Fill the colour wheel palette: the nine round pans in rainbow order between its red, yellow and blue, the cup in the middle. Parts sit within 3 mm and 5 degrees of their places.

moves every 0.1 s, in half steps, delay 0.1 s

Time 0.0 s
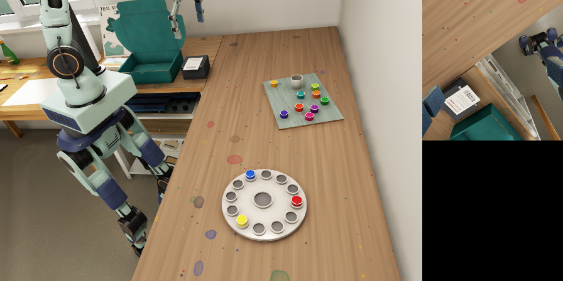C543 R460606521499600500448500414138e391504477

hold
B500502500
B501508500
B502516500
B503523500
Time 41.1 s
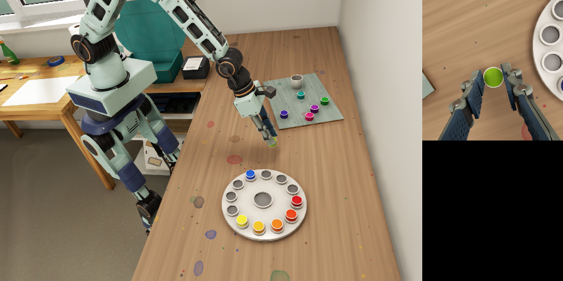C543 R518664423535593489469500405028e441531450

R438500408
R440500408500502500500
R440500406500504500500
R438502408500504500500
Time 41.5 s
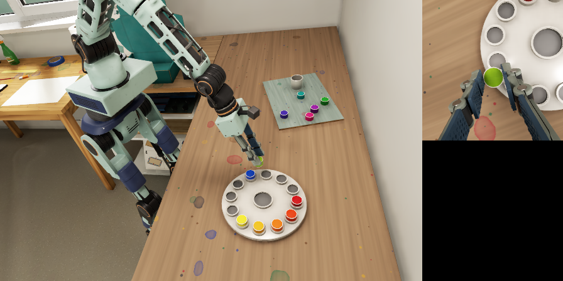C543 R505664403535593488467500406028e429531435

R438502406498504500500
R440502408
R442508412500504500500
R451516427
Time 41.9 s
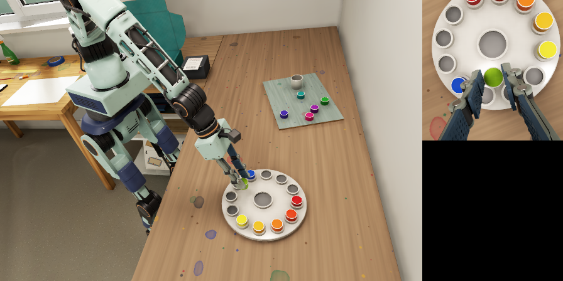C543 R492665383535593487465500406028e417534423

R467526450
R484526473
R495522490
R498512500
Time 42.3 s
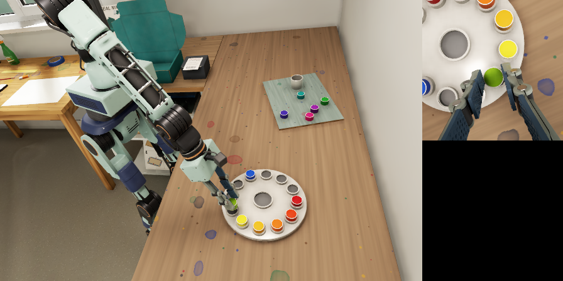C543 R484669371535593487463501407028e411540416

R500504502
hold
hold
hold
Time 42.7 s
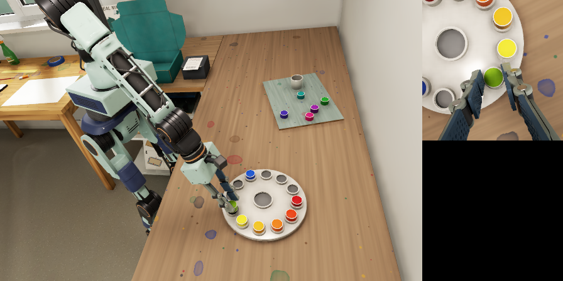C543 R484671371535593486463500407028e412541415

R498504500
R498508500
R498510500
R498510500
R500510500
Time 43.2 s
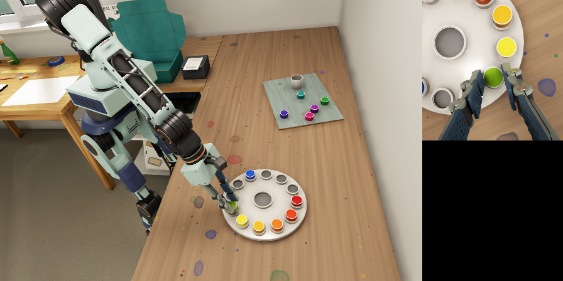C543 R484672371535593486463500407028e412542415

R500510500
R500510500
R500510500
hold
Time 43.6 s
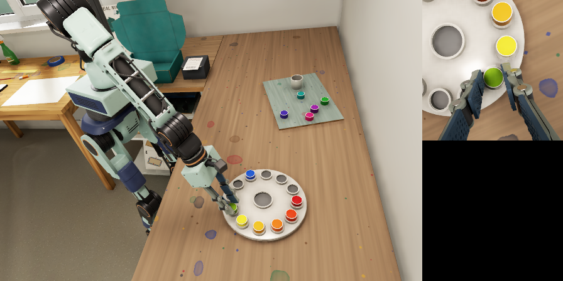C543 R484674371535593486463500407028e412543414

R500500500
hold
hold
hold
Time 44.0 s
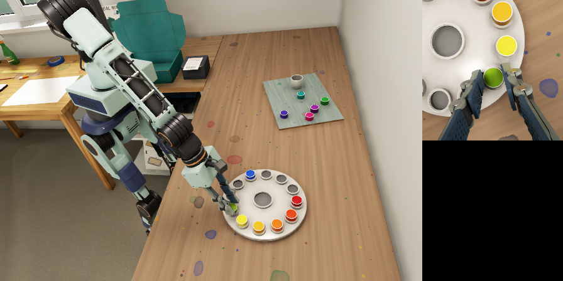C543 R484675371535593486463500407028e412543414

hold
hold
R500500500500500500510
R500500500500500500508
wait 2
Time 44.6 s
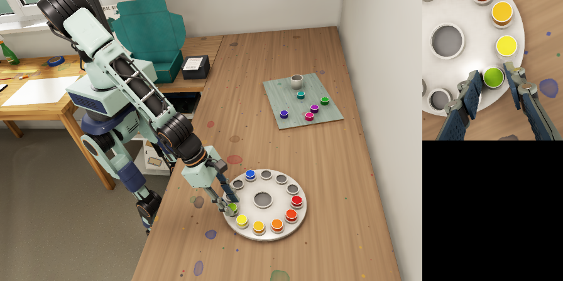C543 R484675371535593486463500407037e412543414

R500494500
R500480500
R505464508500500500508
R518454523500498500500
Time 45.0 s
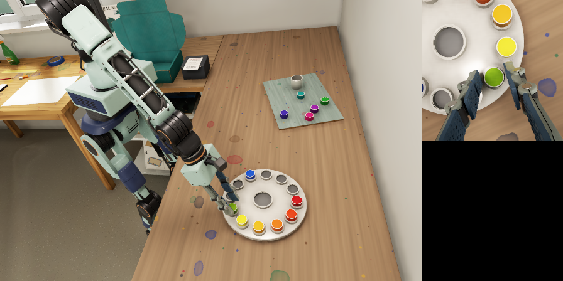C543 R484672371535593486463500407037e412542415

R537456542500496500500
R554468563500494500500
R565482576
R567492580500496500500
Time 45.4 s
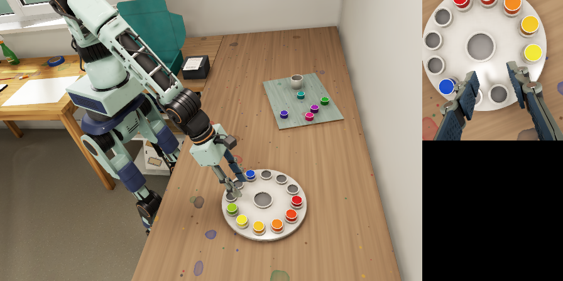C543 R493663382536593487466500406045e415535422

R567498582500494500500
R567500580500494500500
R569500582500494500500
R567500580500494500500
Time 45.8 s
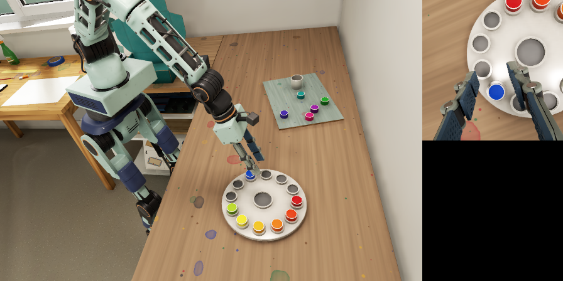C543 R507663400536593488470500405045e427533432

R567500582500494500500
R565500582
R567500580500496500500
R567500580500494500500
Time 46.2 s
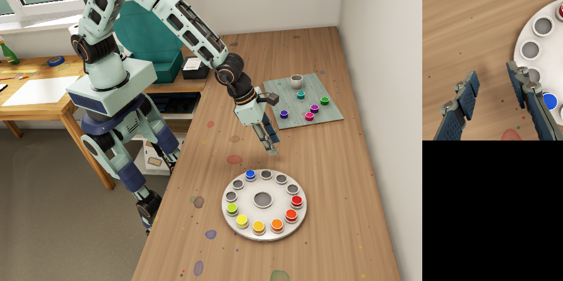C543 R522663418536593490473500404045e439533443

R567500580500494500500
R567500582500494500500
R565500582500494500500
R567498582
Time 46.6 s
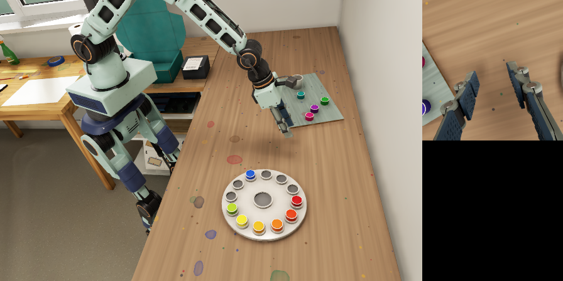C543 R537663435536593491477500403045e448537454

R567500580500496500500
R567500580500494498500
R567500580500494498500
R567498580500494498500
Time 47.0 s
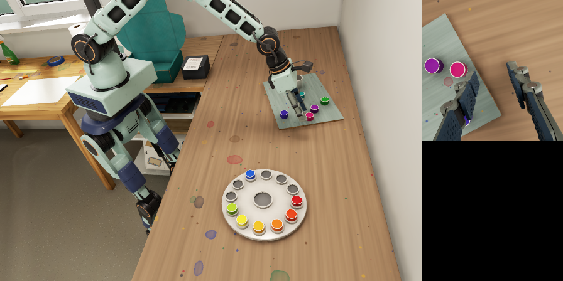C543 R551663453536593493481500402045e456543465

R567500582500494500500
R567500580500494500500
R569500582
R565502578500496498500
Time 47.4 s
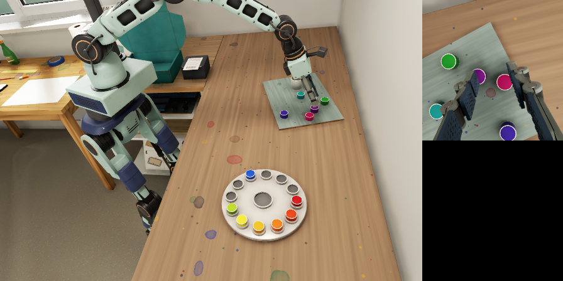C543 R566663470536593494485500401045e463553475

R561506574502494498500
R550508559
R535512540500498498500
R517516519
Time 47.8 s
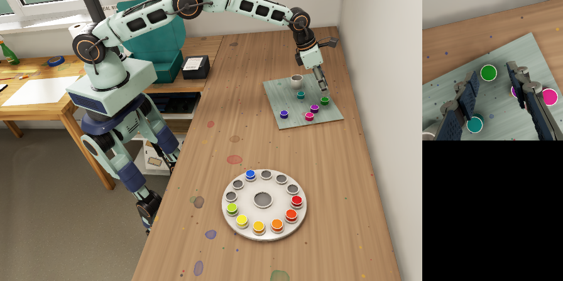C543 R578664485536593496488500401045e469568484

R506514506
R502508500
hold
hold
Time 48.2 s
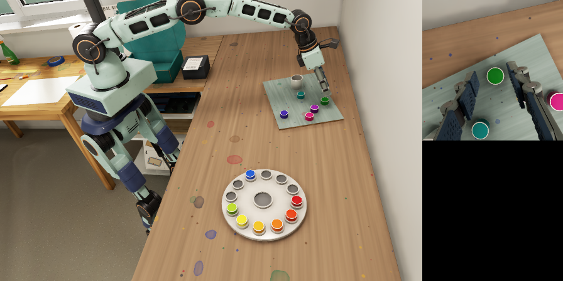C543 R579667487537593496488500401045e471573486

hold
R502514498
R504528498
R502540498
R500540500
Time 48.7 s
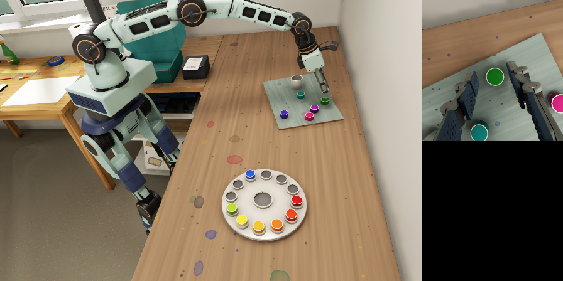C543 R580670486537593496488500401045e471575485

R500528500
R500514500500500500478
R500506500
R500504500
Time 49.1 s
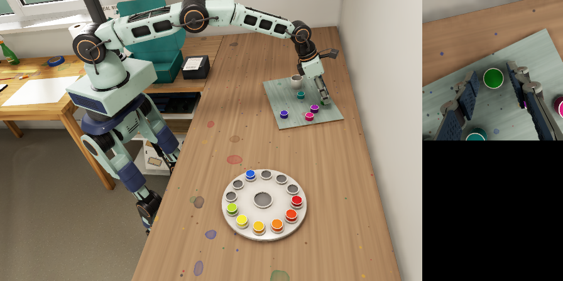C543 R580676486537593496488500401045e472580486

hold
hold
R500500500
hold
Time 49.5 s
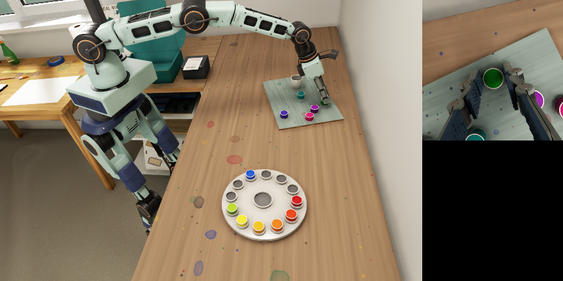C543 R580676486537593496488500401029e472580486

hold
hold
R500486500500500500490
R496470496
R485454483
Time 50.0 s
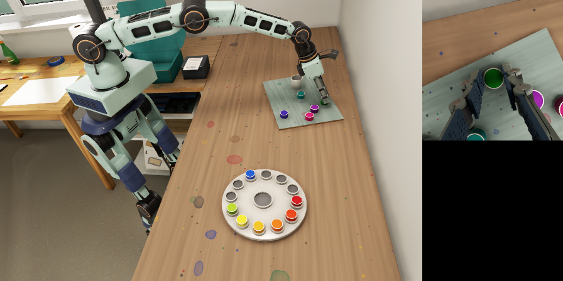C543 R580675486537593496488500401029e472580486

R470450468
R451458449
R433472432
R427488423
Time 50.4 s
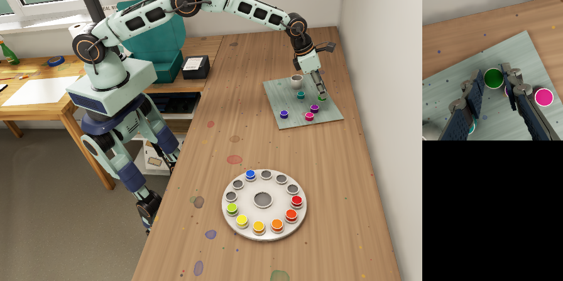C543 R574666480538593495488500401028e468563481

R425498423
R425502421
R425500421
R425500421
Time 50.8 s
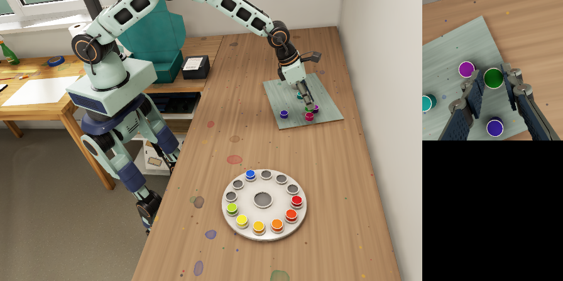C543 R558664462538593495488500401028e460547470

R425500421
R427500423
R427500421
R425502421
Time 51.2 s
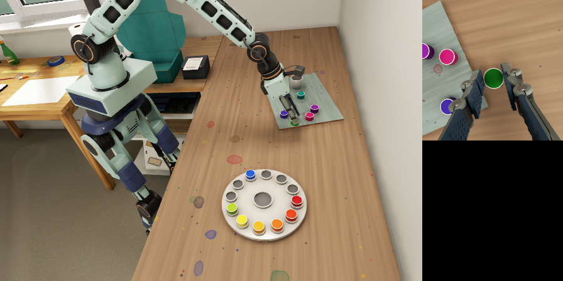C543 R541664445537593495488500401028e452539458

R425500419
R427500421
R425500421
R427500421
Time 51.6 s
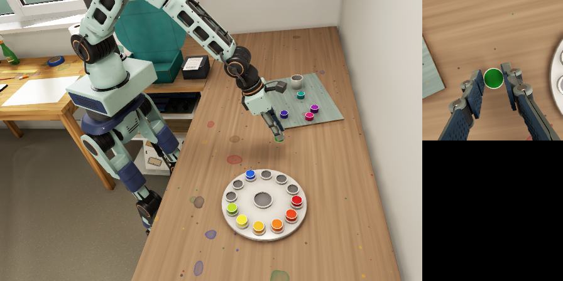C543 R525664428537593496488500401028e441534445

R427500419
R425502421
R425502423500500500500
R425500421
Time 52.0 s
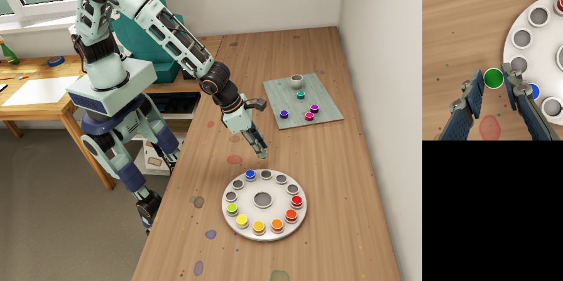C543 R509664411537593496488500401028e428533432

R427502421e428508447
R427504421e429514449
R429508424e433516454
R442516440e449520461
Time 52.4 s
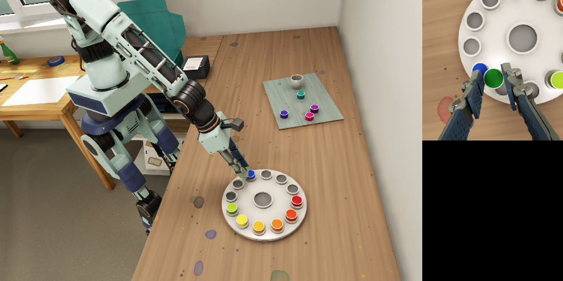C543 R493665393537593496488500401028e413534421

R459526457e468524470
R480526477
R493522492
R498512500
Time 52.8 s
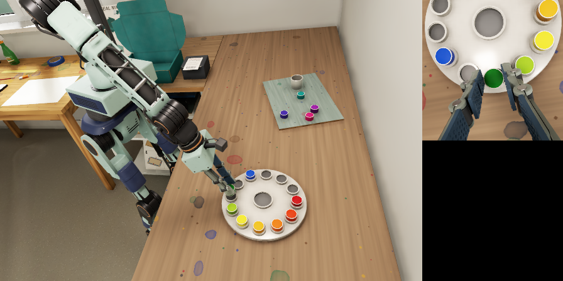C543 R484669384538593496488501401028e405539414

hold
hold
hold
R502502500
R502506500
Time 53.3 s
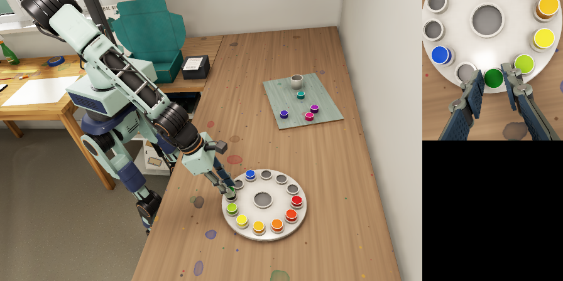C543 R483671384537593496488500401028e405540414

R502508500
R500510500
R500510500
R500510500
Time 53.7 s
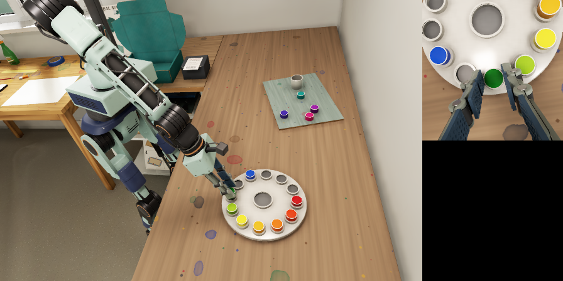C543 R484672383537593496488500401028e406541413

R500510500
R500510500
R500510500
hold
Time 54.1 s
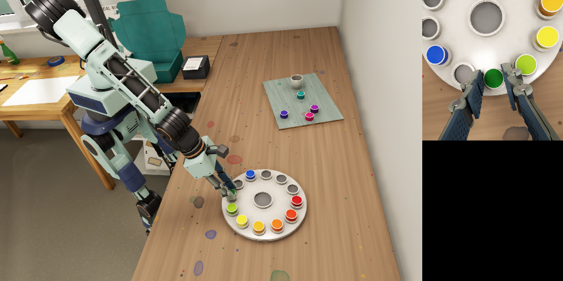C543 R484674383537593496488500401028e407542412

hold
R500500500
hold
hold
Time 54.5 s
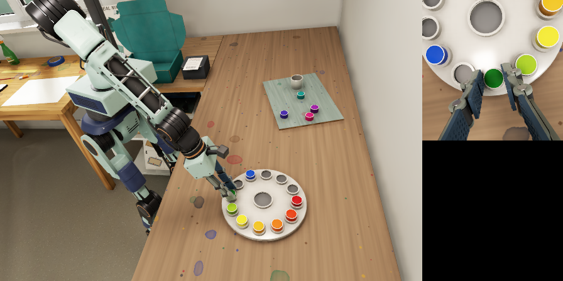C543 R484675383537593496488500401028e407543412

hold
R500500500500500500510
R500500500500500500508
hold
hold
